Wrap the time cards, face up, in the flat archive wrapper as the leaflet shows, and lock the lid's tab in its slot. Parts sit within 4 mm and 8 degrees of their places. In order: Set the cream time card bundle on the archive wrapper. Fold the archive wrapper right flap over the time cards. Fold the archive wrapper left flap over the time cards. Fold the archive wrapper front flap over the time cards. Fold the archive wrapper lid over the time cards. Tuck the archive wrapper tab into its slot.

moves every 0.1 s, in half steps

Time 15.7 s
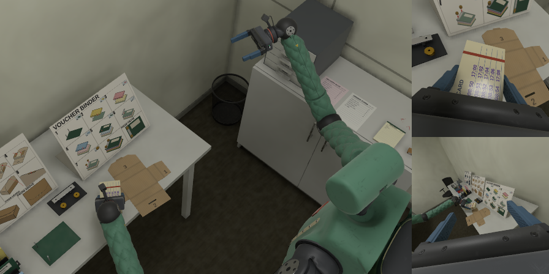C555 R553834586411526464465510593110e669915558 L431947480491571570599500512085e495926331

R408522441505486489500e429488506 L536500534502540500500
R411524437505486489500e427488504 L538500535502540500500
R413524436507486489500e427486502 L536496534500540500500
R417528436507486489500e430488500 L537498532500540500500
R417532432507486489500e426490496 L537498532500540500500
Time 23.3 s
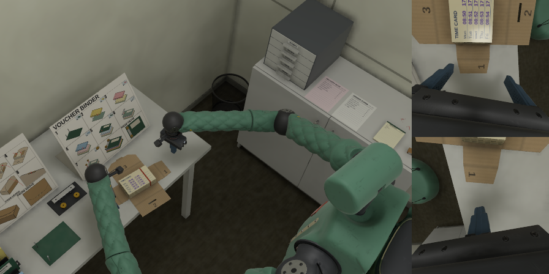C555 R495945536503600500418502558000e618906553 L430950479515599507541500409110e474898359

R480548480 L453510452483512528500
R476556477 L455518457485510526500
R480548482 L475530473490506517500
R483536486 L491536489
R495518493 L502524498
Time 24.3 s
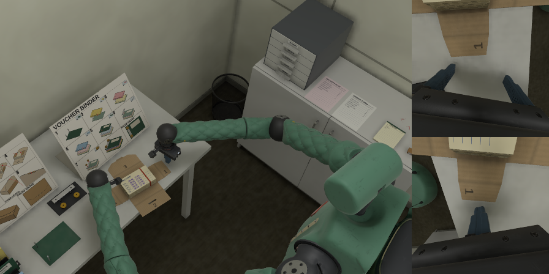C555 R489958531503600500418502558000e613910548 L422958472500600498536498407096e473896356

R502508500e489510487 L504506504500502502500
R504512500 L504510504
R504510498 L504510502
R504510498 L504510502
R502510498 L504508502
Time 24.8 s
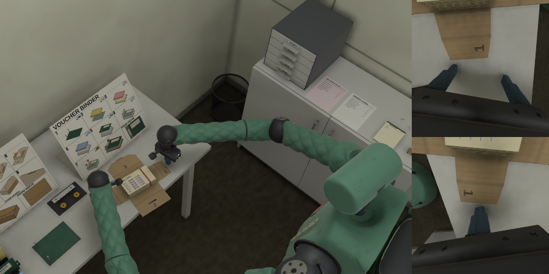C555 R489962531503600500418502558000e614912547 L423961473499600498535498406096e474897357

R502510500 L504508502
R502506500 L502506500
R504502500500502502500
hold
L502498500
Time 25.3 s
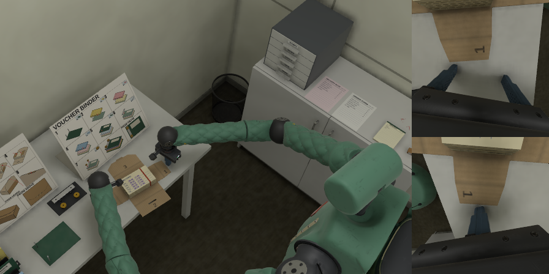C555 R489963531502600500419502558000e614912546 L423963473499600498535499406095e474898357

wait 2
R498498498 L506498503
R495498493 L509498505
R493498493 L511498507
R495498493 L511498507
R496494496 L509494505
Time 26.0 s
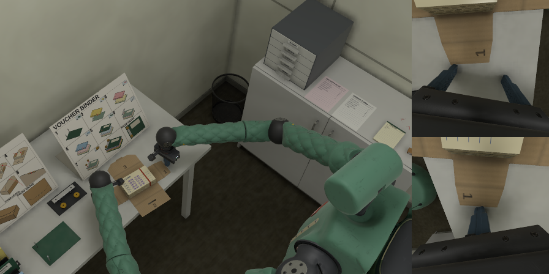C555 R488963530502600500419502558000e613912546 L424963474499600498536499407095e474898358

R498488496 L509488505
R498480498 L509480505500504498500
R498478498 L510478503
R502490500 L506490501
R506504503 L500506498
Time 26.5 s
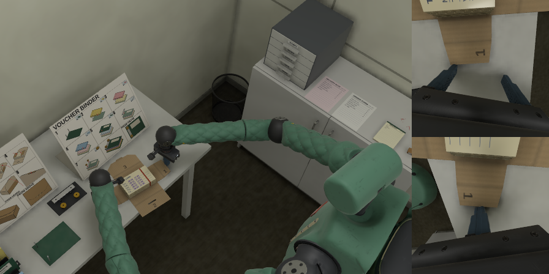C555 R488961530502600500419502558000e613911546 L424961474499600498536498407095e473897357

R506510503 L500512498
R502508500 L502508500
R498502498 L506502503
R496496496 L510496503
R496488496 L509488505
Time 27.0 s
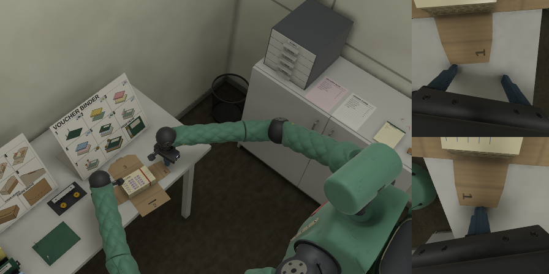C555 R488963530503600500419502558000e613912546 L424963473499600498536498407095e474898358

R496482496 L509482505
R495472493498500504500 L511472507500502498500e503502523
R493464491493500505500 L515466510503502494500
R489462489487500511500 L519462512503504490500
R487464488482500514500e497510492 L519462512503502488500
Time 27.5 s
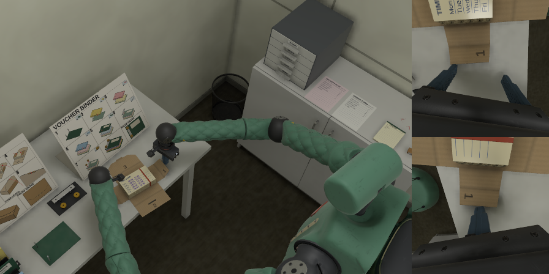C555 R486956529498600494419502558000e613911547 L426955475503600499535498406095e473897358

R485466486478504518500e501518488 L524462515505498489500
R482466484474508519500e502522484 L528466517506492487500
R478470479473516521500 L534470520506486487500
R477476475475522521500 L538474522506480487500
R475484475477526522500 L543482525507474489500
